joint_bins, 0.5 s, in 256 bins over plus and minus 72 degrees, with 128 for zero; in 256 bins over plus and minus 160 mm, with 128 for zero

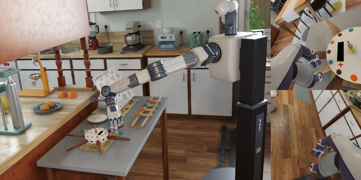R joints 89 71 -93 127 55 -68 63, 499 -270 1016, 0 0 -100, 100 1 0, 17, tips 15 31 124, 24 63 126, 6 64 125, -10 40 66, -21 39 60. L joints 45 84 -71 57 73 -91 133, 260 781 876, -1 -1 -100, 93 -37 0, 18, tips 15 -31 124, 24 -63 125, 7 -63 125, -10 -41 62, -21 -39 57. Torso joints 730. Base. Camera -1082 1573 1593, 77 -56 -30, -60 -79 -8

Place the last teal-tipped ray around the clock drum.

128 128 128 128 128 128 128 47 128 128 128 128 128 128 128 128 128 128 128 128 128 128 128 130 150 133 185 114 129 118 46 128 128 128 128 128 128 128 128 128 128 128 130 128 128 130 128 128 128 128
